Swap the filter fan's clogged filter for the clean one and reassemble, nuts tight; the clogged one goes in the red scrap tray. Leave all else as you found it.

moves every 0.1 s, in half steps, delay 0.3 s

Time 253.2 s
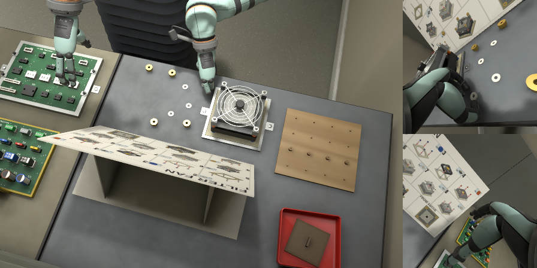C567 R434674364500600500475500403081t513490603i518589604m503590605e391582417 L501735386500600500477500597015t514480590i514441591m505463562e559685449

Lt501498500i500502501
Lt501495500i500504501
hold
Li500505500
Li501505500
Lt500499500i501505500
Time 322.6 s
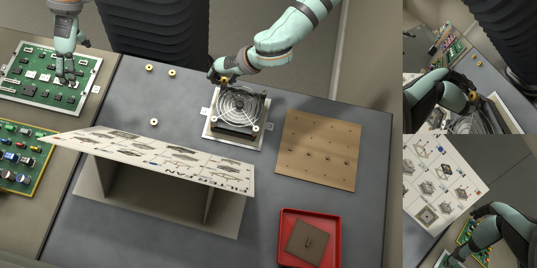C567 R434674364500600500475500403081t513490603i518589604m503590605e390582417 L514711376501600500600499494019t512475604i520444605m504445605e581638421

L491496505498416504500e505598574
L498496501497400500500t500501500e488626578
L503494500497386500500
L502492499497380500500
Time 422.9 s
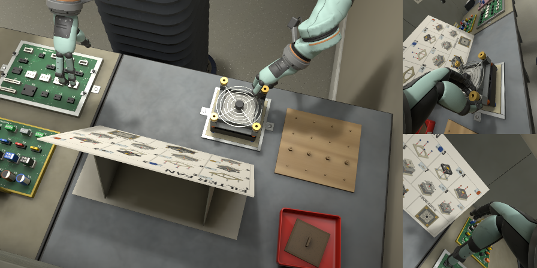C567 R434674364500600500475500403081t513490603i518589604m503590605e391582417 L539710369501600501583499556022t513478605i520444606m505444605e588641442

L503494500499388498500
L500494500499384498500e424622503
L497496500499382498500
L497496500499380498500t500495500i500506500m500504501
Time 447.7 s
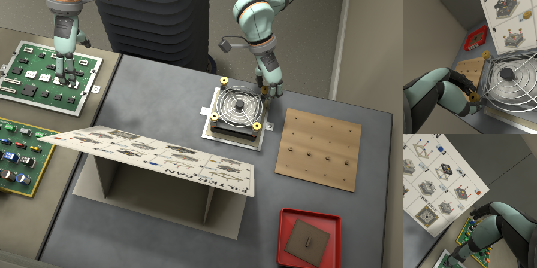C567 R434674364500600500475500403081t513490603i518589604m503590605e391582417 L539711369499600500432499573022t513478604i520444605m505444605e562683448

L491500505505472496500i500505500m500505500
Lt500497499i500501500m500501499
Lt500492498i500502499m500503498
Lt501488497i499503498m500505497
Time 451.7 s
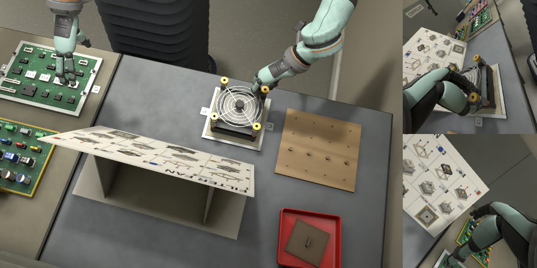C567 R434674364500600500475500403081t513490603i518589604m503590605e391581417 L538711369499600500596501529016t513478605i520450606m506449606e586642437

L500496503500572500500
L500496503502560499500t499480493i498512495m500509496
L500494503500544497500t499488497i498507498m500506498
L498496504499518498500t500498500i499501500m500501500
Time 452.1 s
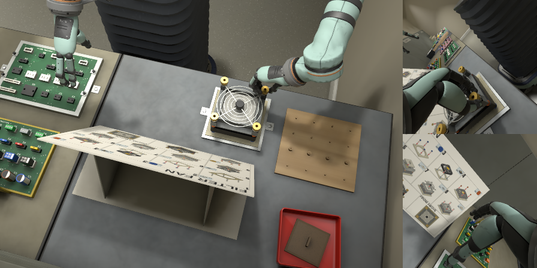C567 R434674364500600500475500403081t513490603i518589604m503590605e391581417 L538711369499600500595500469012t515475604i520450606m505451605e580647426

L500496503499494498500t500501500i500499500m500499500
L500496503500482500500t499501500i500499500m500498500
L500496503500476500500t499502499i500498499m500498499
L500496503500478500500t499502499i500498499m500497499
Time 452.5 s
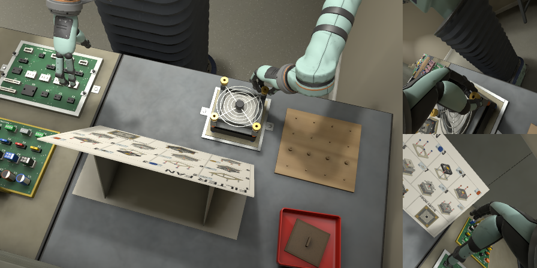C567 R433674364500600500475500403081t513490603i518589604m503590605e391581417 L538711369500600500580500441013t516476605i520449606m505451605e577649419

L497496503500484500500t499506500i500491500m500492500
L497496503500492500500t498504500i500492500m500492500
L500496503t498502500i500495500
hold
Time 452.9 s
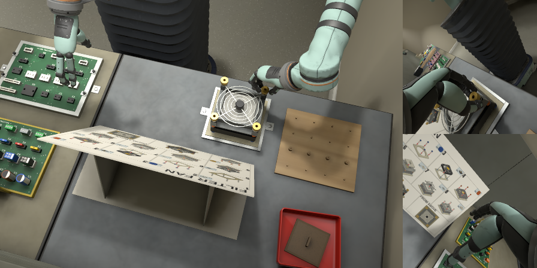C567 R434674364500600500475500403081t513490603i518589604m503590605e391581417 L538711369500600500589500453018t515478604i520447605m505448605e578648422

Lt499500500m501500500
hold
hold
L498498504
L497498505
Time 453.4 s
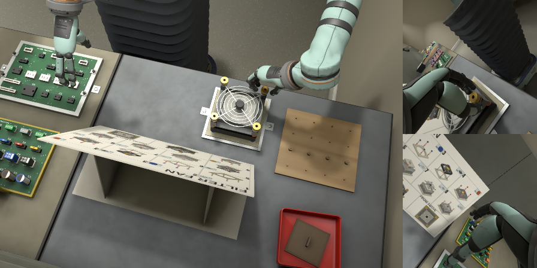C567 R434674364500600500475500403081t513490603i518589604m503590605e391581417 L538711369500600500590500457029t513481604i520440605m505440605e579648423

hold
hold
L500464506500498500500
L497432513500494500500t500503500i500497500m500496500
L490418535500482500500t500509500i500491500m500491500
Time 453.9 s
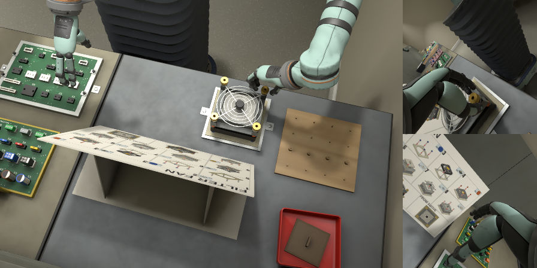C567 R434674364500600500475500403081t513490603i518589604m503590605e391581417 L538711369500600500590500457029t513481604i520440605m506441605e579648423

L484416558500470500500t500514500i500486500m500486500
L483426567500464500500t500513500i500487500m500487500
L482438565501466502500i500492500
L481446561501470502500e514426557
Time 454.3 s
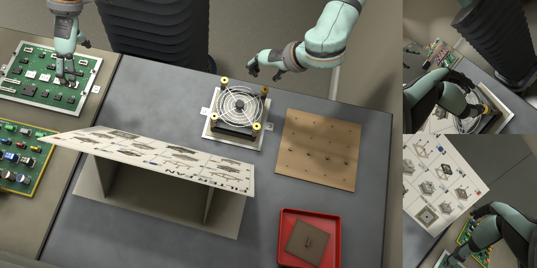C567 R434674364500600500475500403081t513490603i518589604m503590605e391581417 L537697374500600500594500466039t513486604i520435605m506435605e584639427

L481452552501472502500e513468562
L487462540501478502500
L495478522501488502500
hold
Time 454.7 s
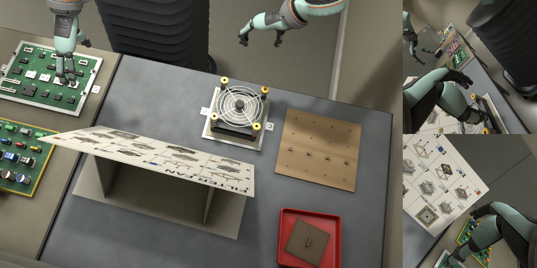C567 R434674364500600500475500403081t513490603i518589604m503590605e391581417 L533684388501600500599499490060t513497604i520424606m506424605e590618440

hold
hold
hold
hold
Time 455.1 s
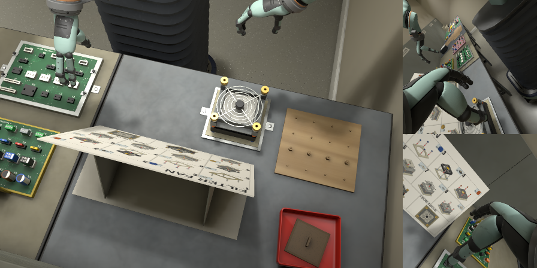C567 R434674364500600500475500403081t513490603i518589604m503590605e391581417 L532681391500600500600500498060t513497604i520424606m506424605e591618448

hold
hold
hold
hold
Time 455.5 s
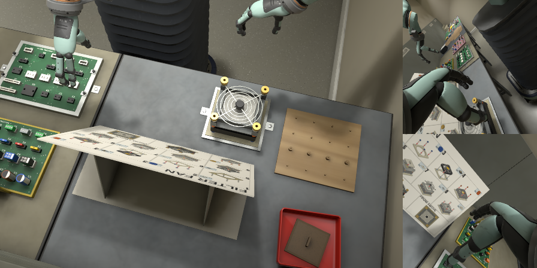C567 R434674364500600500475500403081t513490603i518589604m503590605e391581417 L532681391500600500600500498060t513497604i520424606m506424605e591618448

hold
hold
hold
hold
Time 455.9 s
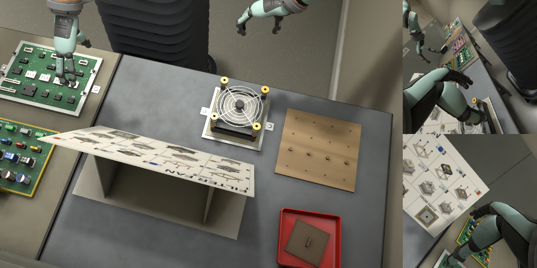C567 R434674364500600500475500403081t513490603i518589604m503590605e391581417 L532681391500600500600500498060t513497604i520424606m506424605e591618448

done
